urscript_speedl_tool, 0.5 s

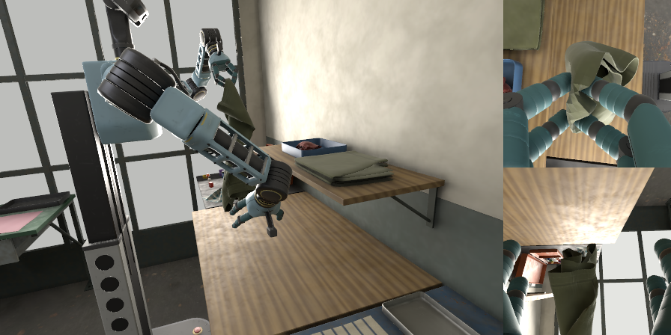R -10 318 688, -20 66 72, -97 -2 -26, 111, tips 19 -63 131, 19 64 132, -19 64 132, -19 -64 131. L -89 -51 1070, 27 87 -42, -94 14 -31, 0, tips 19 -2 130, 19 -17 130, -19 -20 129, -19 -4 127. Base. Camera 589, -2 25 97, 100 8 0

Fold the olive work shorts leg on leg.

speedl(in_tool([-0.012, -0.009, 0.020, -0.04, -0.17, 0.59]), a=5) # right
rq_move(79) # right
set_thumb([0.000, 0.006, 0.001]) # right
set_index([0.000, -0.006, 0.001]) # right
set_middle([0.000, -0.005, 0.001]) # right
set_ring([0.000, 0.008, 0.001]) # right
speedl(in_tool([0.000, -0.002, -0.013, 0.12, 0.01, -0.16]), a=5) # left
rq_move(255) # left
set_thumb([0.000, 0.000, 0.000]) # left
set_index([0.000, 0.000, 0.000]) # left
set_middle([0.000, 0.000, 0.000]) # left
set_ring([0.000, 0.000, 0.000]) # left
set_base([0.000, 0.000, 0.000])
